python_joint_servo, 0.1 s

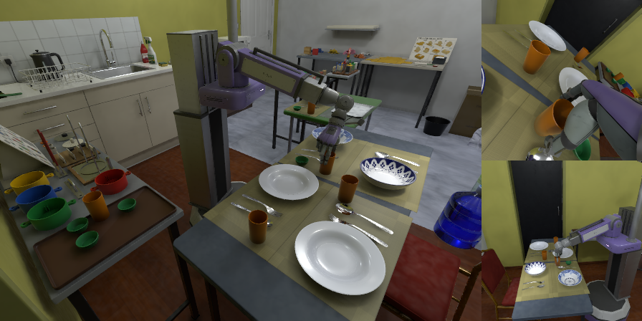R joints 0 73 69 -36 -84 111, 563 -113 70, 0 0 -100, -23 -97 0, 74, tips 15 3 122, 23 92 122, 6 92 123, -8 32 78, -18 33 70. Torso joints 693. Base. Camera 647 -1054 609, -41 74 -53, 89 46 -3
arm.servo_j([0.003, 1.269, 0.069, -0.633, -1.466, 1.936])
arm.gripper.move(0.074)
arm.move_thumb(0.015, 0.003, 0.122)
arm.move_index(0.023, 0.092, 0.122)
arm.move_middle(0.006, 0.092, 0.123)
arm.move_ring(-0.008, 0.032, 0.078)
arm.move_little(-0.018, 0.033, 0.070)
torso.move(0.693)
base.move(0.000, 0.000, 0.000)

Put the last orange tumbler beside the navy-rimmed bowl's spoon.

arm.servo_j([0.007, 1.270, 0.068, -0.634, -1.464, 1.933])
arm.move_thumb(0.015, 0.002, 0.122)
arm.move_little(-0.018, 0.033, 0.071)
